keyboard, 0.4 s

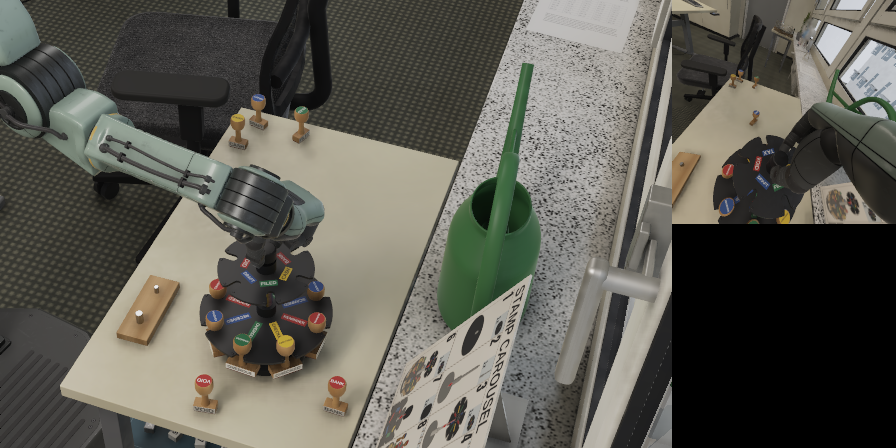R -49 1092 1060, -17 98 11, 56 1 83, 13, tips 20 33 148, 21 77 150, 8 54 76, -13 51 68. Camera 2032, 3 70 71, 100 -4 0

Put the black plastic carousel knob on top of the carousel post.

> e18 x13
